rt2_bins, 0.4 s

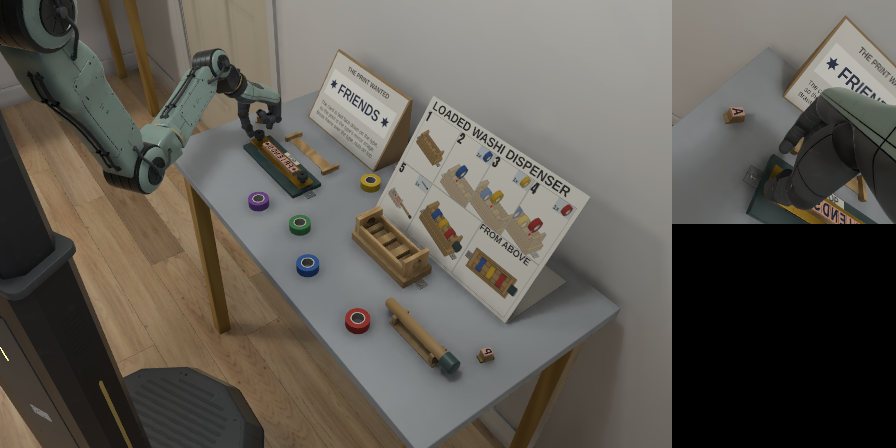R 668 26 50, 0 0 -100, 89 -46 1, 24, tips 18 24 149, 20 81 150, 8 52 90, -13 48 79. Base. Camera -468 -766 996, 65 32 -69, 45 -89 1

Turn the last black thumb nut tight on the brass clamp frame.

0 97 120 128 128 128 128 218 127 127 128 128 128 128 128 128 128 128 128 128 128 128 128
